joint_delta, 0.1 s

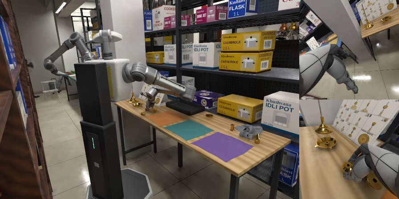R joints 43 48 -66 124 -154 59 -93, 452 -24 20, -7 42 -91, 99 17 0, 22, tips 14 26 134, 16 79 135, 7 49 68, -11 47 60. L joints 136 75 94 102 -105 -84 -147, 100 652 270, 0 0 -100, -100 0 0, 104, tips 9 10 133, 25 -112 135, 7 -113 135, -11 -113 131. Torso joints 732. Base. Camera -915 -985 597, 79 54 -28, 55 -83 -6

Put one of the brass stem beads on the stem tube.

R501501501501501501500485t500517496i502483496m500500500r500500500 B500500500
